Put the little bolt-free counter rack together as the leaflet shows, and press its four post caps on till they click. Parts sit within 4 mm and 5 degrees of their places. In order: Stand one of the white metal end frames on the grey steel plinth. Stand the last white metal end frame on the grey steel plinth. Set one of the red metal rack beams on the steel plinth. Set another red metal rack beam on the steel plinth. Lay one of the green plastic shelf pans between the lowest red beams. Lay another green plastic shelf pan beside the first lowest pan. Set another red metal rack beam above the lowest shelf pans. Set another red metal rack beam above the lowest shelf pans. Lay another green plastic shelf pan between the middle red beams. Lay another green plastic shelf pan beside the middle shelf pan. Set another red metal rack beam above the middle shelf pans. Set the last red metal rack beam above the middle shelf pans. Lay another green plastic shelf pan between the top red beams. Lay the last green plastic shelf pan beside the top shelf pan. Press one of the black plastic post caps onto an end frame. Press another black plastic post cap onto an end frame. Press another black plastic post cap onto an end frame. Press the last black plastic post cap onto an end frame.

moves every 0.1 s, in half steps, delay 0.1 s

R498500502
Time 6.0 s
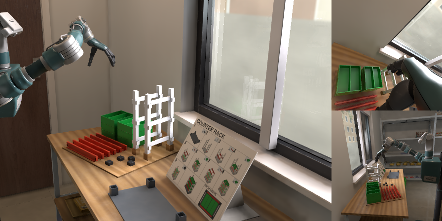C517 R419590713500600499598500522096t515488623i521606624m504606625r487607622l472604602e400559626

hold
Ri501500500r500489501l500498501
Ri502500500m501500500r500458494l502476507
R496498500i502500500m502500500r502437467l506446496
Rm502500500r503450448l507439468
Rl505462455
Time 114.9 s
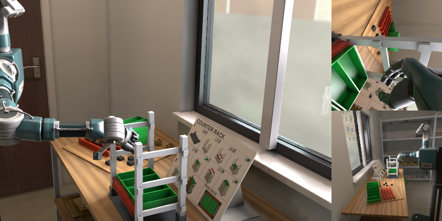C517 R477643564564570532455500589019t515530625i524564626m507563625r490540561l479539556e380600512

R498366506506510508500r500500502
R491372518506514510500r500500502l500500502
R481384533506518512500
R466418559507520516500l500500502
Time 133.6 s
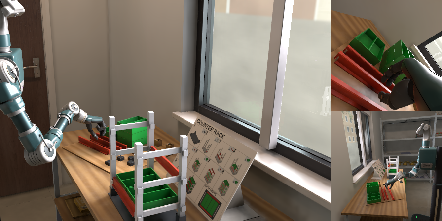C517 R416678689530595507566474571019t515530625i524563626m506563625r490541566l478539559e375659588

hold
hold
R492498502496500506500
R484498501490500512500
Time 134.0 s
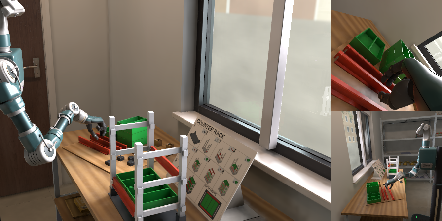C517 R416678689530595506566475571019t515530625i524563626m506563625r490541566l478539559e375659588

R476498503481500517500
R470500503477498521500
R472498503479498519500
R478498501484498513500
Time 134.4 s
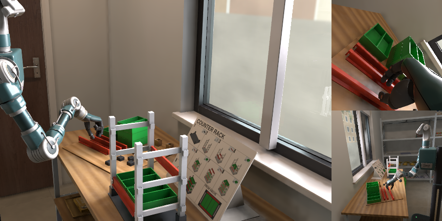C517 R411678689517598494567493573019t515530625i524563626m506563625r490541566l478539559e376658594

R488498502492500508500
hold
hold
R498514500
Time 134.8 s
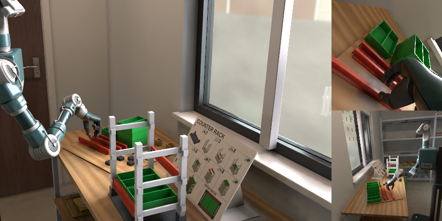C517 R409678689513599489568500574019t515530625i524563626m506563625r490541566l478539559e377657598

R496528500e500502490
R496538500
R498540500
R498538500
